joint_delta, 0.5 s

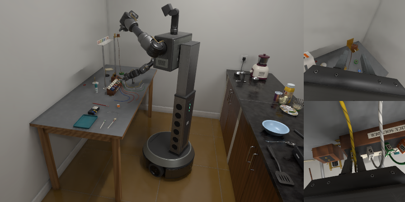R joints 52 11 -100 67 13 -37 -103, 665 12 827, 79 35 -50, -40 92 0, 13. L joints 120 -6 -103 68 -53 -17 -33, 721 -107 1341, 82 -29 -50, -33 -94 0, 39. Torso joints 824. Base. Camera -813 1625 1689, 49 -75 -45, -83 -56 4

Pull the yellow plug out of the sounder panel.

R500499500499500501500487
